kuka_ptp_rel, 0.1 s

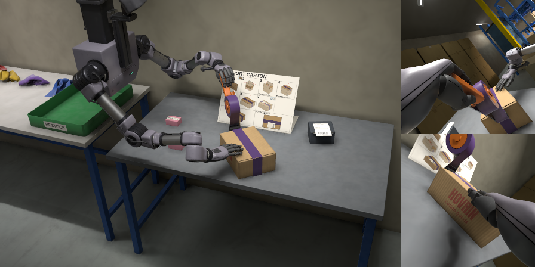R joints 37 0 67 52 -74 -63, 658 -105 831, 18 33 -93, 44 82 38, 31, tips 55 104 74, 30 144 95, 5 155 100, -20 146 96, -45 124 84. L joints 9 44 125 82 -44 -23, 531 231 1060, 48 -52 -70, -48 52 -71, 16, tips 15 -30 124, 22 -61 125, 5 -61 125, -12 -56 122, -30 -58 109. Torso joints 413. Base. Camera 1333 -1596 2043, -39 75 -54, 90 43 -7

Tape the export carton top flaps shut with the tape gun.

R: GRIP(16.1)
R: SET_middle({middle_x 0.0, middle_y -1.1, middle_z 0.2})
R: SET_ring({ring_x 0.0, ring_y -1.3, ring_z 1.6})
L: PTP_REL {A1 -1.71, A2 0.90, A3 -1.16, A4 6.61, A5 3.81, A6 -6.68}
L: GRIP(0.9)
